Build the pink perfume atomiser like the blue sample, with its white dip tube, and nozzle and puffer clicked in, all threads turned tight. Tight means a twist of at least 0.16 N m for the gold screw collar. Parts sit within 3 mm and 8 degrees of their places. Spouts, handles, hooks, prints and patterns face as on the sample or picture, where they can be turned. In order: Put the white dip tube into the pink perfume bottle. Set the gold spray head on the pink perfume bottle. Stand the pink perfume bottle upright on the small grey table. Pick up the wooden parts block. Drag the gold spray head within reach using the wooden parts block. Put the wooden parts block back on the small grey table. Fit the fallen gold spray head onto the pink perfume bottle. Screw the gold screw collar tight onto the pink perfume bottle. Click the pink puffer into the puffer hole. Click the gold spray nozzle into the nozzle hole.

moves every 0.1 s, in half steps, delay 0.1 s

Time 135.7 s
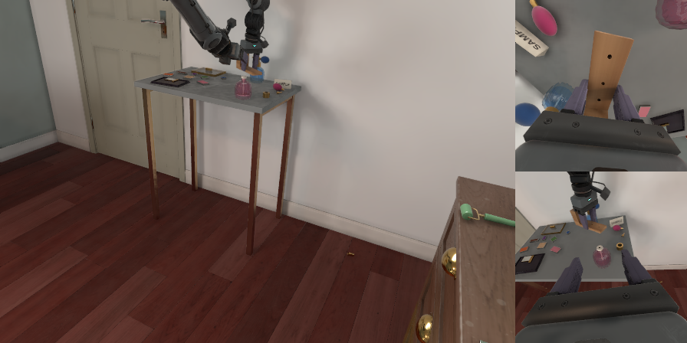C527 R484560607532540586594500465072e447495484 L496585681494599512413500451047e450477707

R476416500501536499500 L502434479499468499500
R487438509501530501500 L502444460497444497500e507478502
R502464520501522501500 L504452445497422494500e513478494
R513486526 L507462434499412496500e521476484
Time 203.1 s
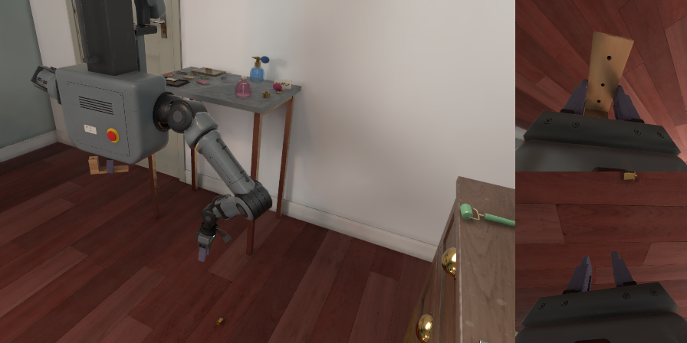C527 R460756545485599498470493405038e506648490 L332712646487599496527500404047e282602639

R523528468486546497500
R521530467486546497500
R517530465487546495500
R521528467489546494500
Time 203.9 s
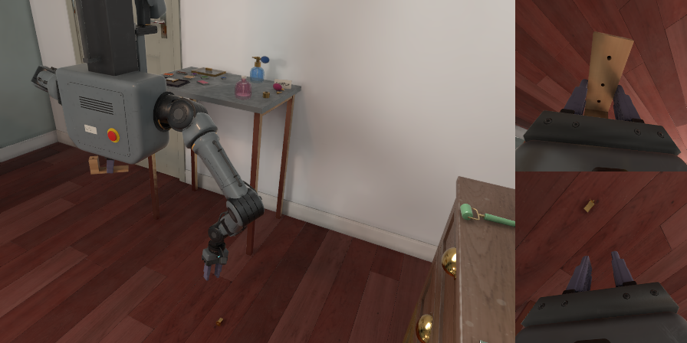C527 R470769530487598488414483451038e500649484 L332712646487599497527500404047e282602639

R520528468488546492500
R517522474490536495500
R508510488497516497500
hold
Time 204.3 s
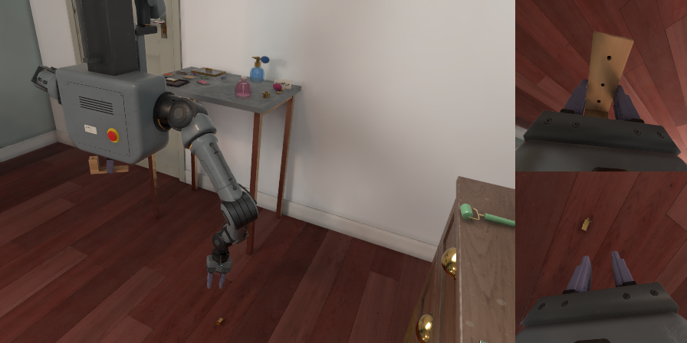C527 R473774523487598484403484480038e496651482 L332712646487599496527500404047e282602639

hold
hold
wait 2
R499500501
R497500503
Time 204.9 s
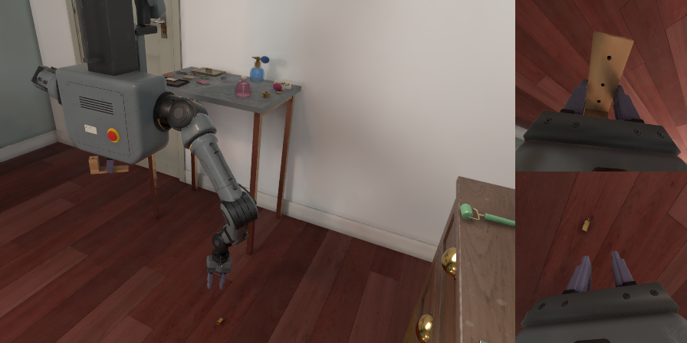C527 R473774524487598485403485480038e495651481 L332712646487599497527500404047e282602639

hold
hold
hold
R509512486493520495500
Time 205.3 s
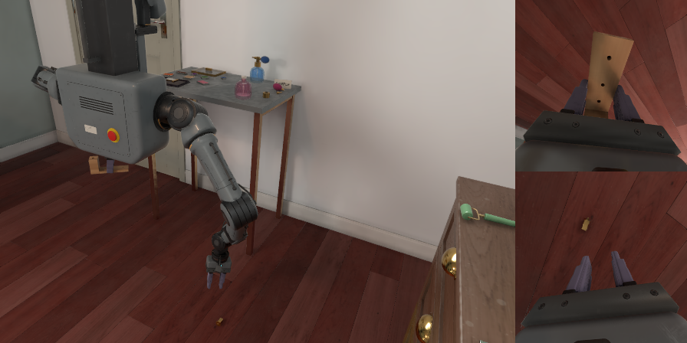C527 R473774524487598485403485480038e495651481 L332712646487599497527500404047e282602639

R520526471489540491500
R520530466489546491500
R520528466488546490500
R521528464489546488500
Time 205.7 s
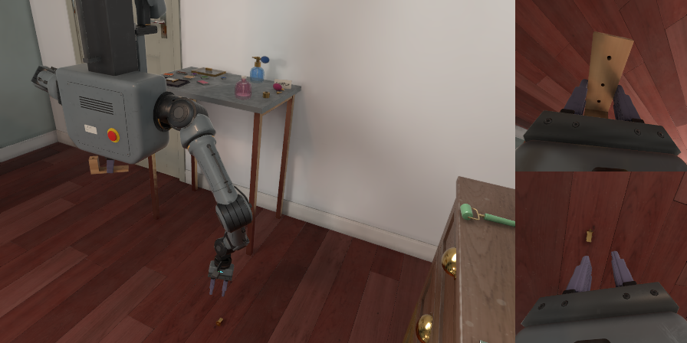C527 R477780518488597481401490509038e492654480 L332712646487599497527500404047e282602639

R520528468491544490500
R515522475492534491500
R511514485495524494500
R506508492497512497500
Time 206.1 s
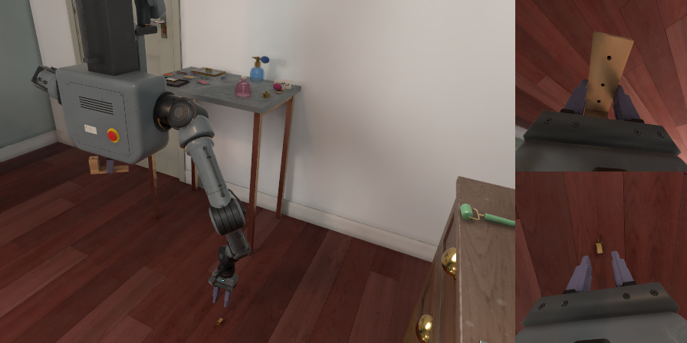C527 R481785512489597477408499538038e486656480 L332712646487599497527500404047e282602639

hold
hold
hold
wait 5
R500516500
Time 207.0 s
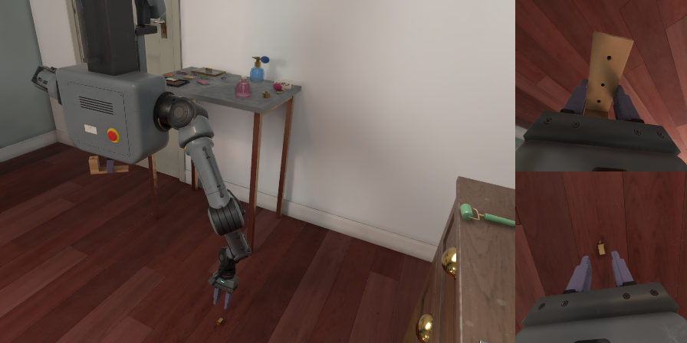C527 R481786511489597477409499541038e486657480 L332712646487599497527500404047e282602639

R499536499
R497552500499500499500
R497556497
R499546499
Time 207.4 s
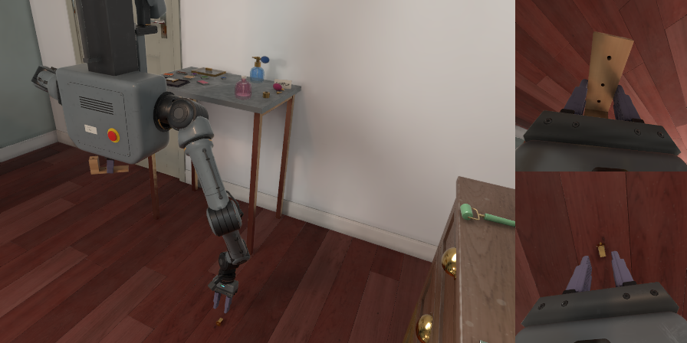C527 R481793510489597476409500541038e483661484 L332712646487599497527500404047e282602639

R500532497
R500516497
hold
hold
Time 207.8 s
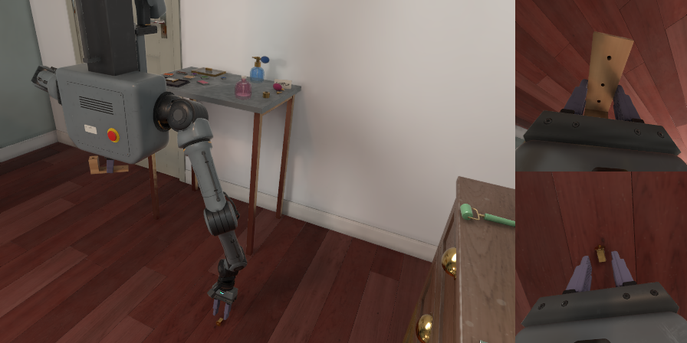C527 R481800510490597476409500541038e481665490 L332712647487599497527500404047e282602639

hold
hold
hold
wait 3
R500508500503502500500
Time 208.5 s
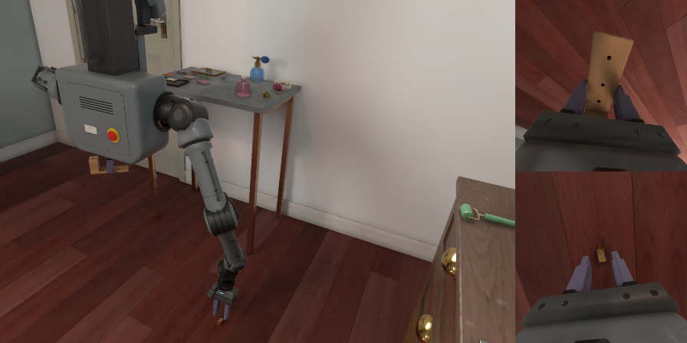C527 R481800510490597476409500541038e481665490 L332712646487599497527500404047e282602639

R500516500504500499500
R499522499506500497500
R499524499506500497500
R497520500
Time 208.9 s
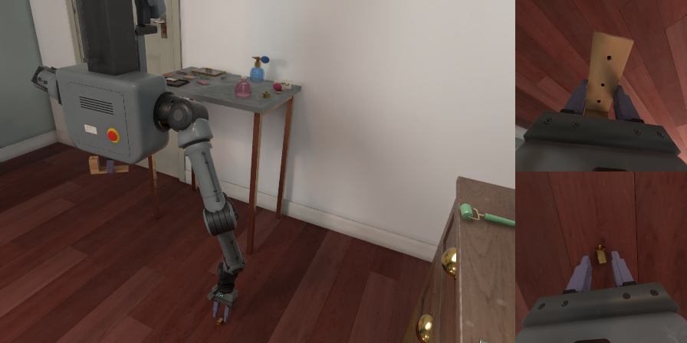C527 R481803510491597479409500542038e480666491 L332712646487599497527500404047e282602639

R499514501
R500510500
R500508500
R500504500
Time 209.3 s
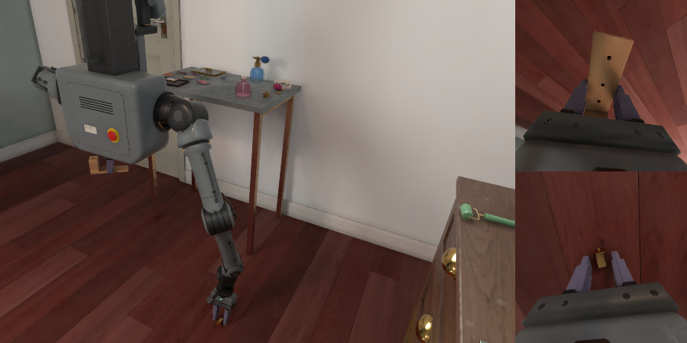C527 R481807509491598480409500541038e478668494 L332712646487599497527500404047e282602639

hold
hold
R500500500500500500471
hold
hold
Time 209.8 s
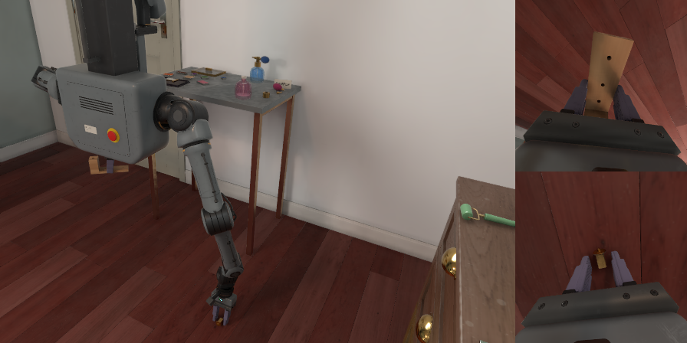C527 R481808509491598480409500541038e478669495 L332712646487599497527500404047e282602639

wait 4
R499500501500500500494
hold
hold
R500500500
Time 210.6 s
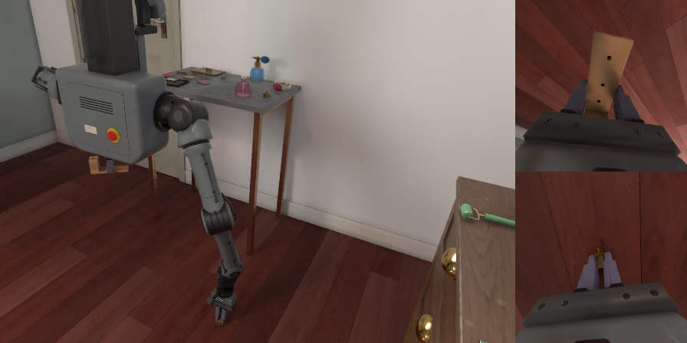C527 R481808509491598480409500541015e478669495 L332712646487599497527500404047e282602639

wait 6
R501500499
hold
hold
hold
R499482501
R499462501
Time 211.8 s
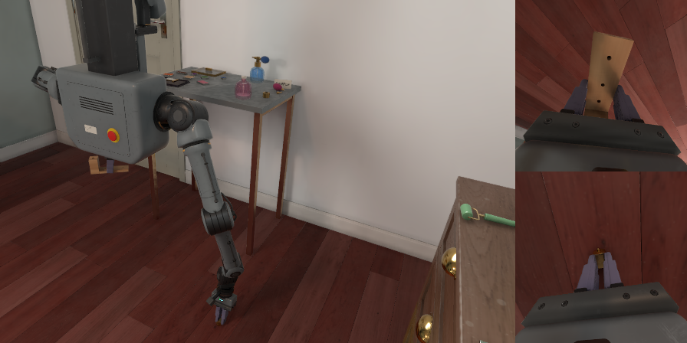C527 R481807509491598480409500542015e478669495 L332712646487599497527500404047e282602639

R500448497
R500442497
R501452499
R500468500
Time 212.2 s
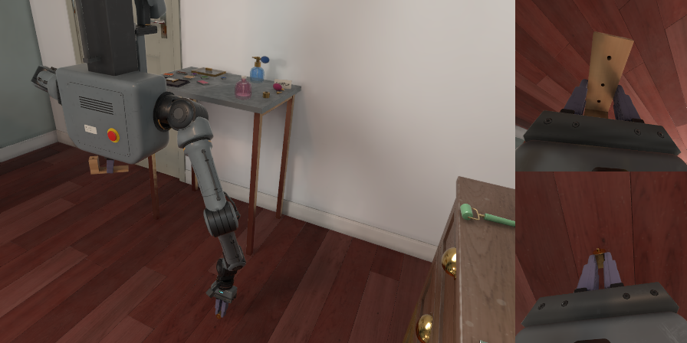C527 R481795509491598480409500541015e481662484 L332712646487599496527500404047e282602639

R500484503 L498498504
hold
hold
hold
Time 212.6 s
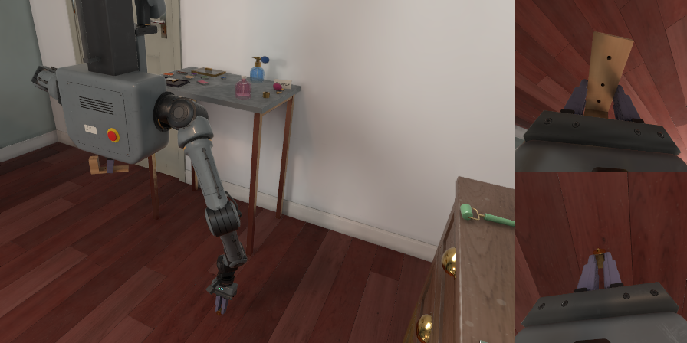C527 R481792509491598480409500541015e483659481 L332712647487599497527500404047e282602639

hold
hold
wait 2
R499500501
R498498504501500501500
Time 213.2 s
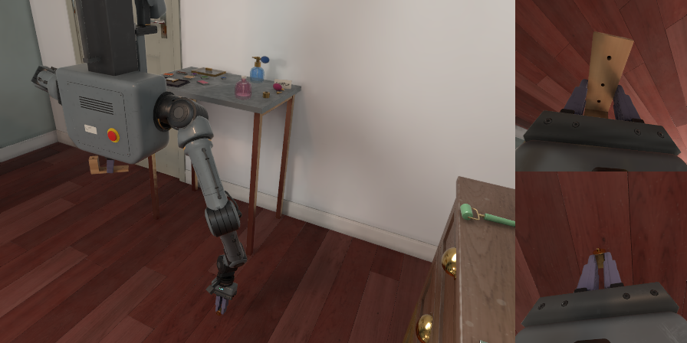C527 R481792509491598480409500541015e483659481 L332712647487599497527500404047e282602639

R493482520508494506500
R490462539519488512500
R486444556527484518500
R483432567532482523500
